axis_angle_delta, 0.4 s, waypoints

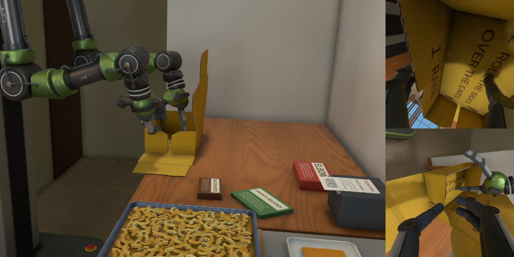R 482 -152 110, 21 74 -63, 0 65 76, 21, tips 0 -20 146, 12 19 147, -12 19 147. L 471 12 44, -31 -30 -90, 94 6 -35, 126, tips 0 75 146, 12 -74 147, -12 -74 146. Base. Camera 690 -1322 419, -9 96 -26, 99 10 3

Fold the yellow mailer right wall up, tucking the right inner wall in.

right position: -0.2 -0.1 -1.2; rotation: 0.66 -0.40 -0.64 20.0; gripper: 5.4; thumb: 0.0 -1.6 0.0; index: 0.0 1.6 0.0; middle: 0.0 1.6 0.0
left position: -0.5 0.0 -0.9; rotation: -0.01 1.00 -0.04 3.4; gripper: 11.7; thumb: 0.0 -0.5 0.2; index: 0.0 0.0 0.0; middle: 0.0 0.0 0.0
base: 0.0 0.0 0.0
